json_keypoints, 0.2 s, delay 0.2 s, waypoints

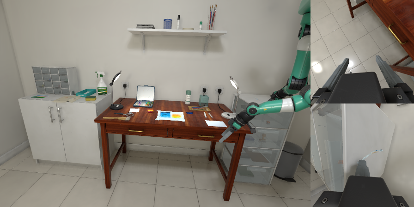R 70 -529 146, 33 -69 -64, 28 -58 77, 0. L 330 199 47, 48 0 -88, 0 -100 0, 80. Base. Camera 266 1114 517, 49 -81 -31, -85 -53 4
{"right": {"points": [30.6, -445.5, 223.3, 67.4, -522.9, 138.8, 73.0, -534.4, 154.2]}, "left": {"points": [271.9, 199.3, 152.0, 329.5, 149.3, 46.8, 329.5, 249.3, 46.7]}, "base": [0.0, 0.0, 0.000]}

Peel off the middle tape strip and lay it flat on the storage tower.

{"right": {"points": [41.8, -437.7, 222.3, 72.6, -517.7, 137.7, 77.3, -529.7, 153.2]}, "left": {"points": [272.1, 199.6, 152.4, 329.7, 149.6, 47.1, 329.6, 249.6, 47.1]}, "base": [0.1, -0.2, 0.000]}
